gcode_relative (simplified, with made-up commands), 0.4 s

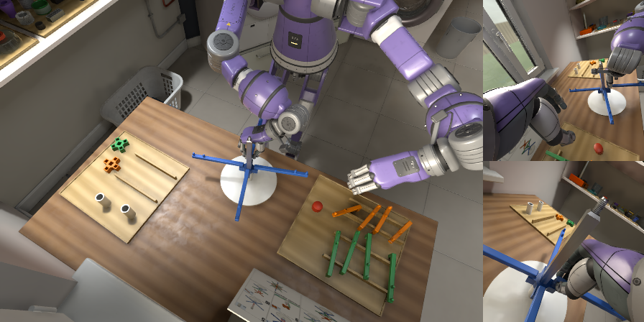R 486 38 131, 10 -3 -99, 18 -98 4, 7, tips 14 34 124, 23 56 125, 6 57 125, -10 43 55. L 526 362 318, -11 -24 -96, -68 72 -11, 45, tips 15 -17 124, 21 -77 125, 4 -77 125, -12 -78 122. Base. Camera 934 246 918, -45 -24 -86, -46 89 -1

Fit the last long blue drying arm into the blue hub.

T1 G91 G1 X0.2 Y0.6 Z-10.0 A0.2 B0.7 C-0.6 S0.0
T2 G91 G1 X0.0 Y0.0 Z0.0 A0.0 B0.0 C0.0 S45.2
